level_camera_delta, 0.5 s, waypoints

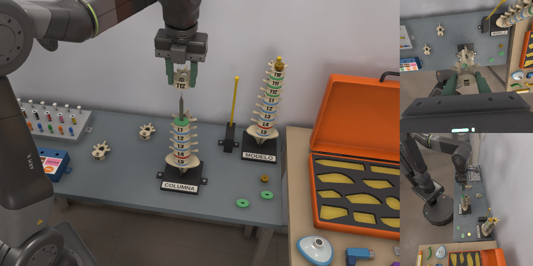R -26 512 662, 0 100 0, 99 0 -15, 43. Base. Camera 903, 2 72 69, 100 -3 0

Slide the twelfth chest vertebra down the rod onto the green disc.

R499549494514501497496 B500500500
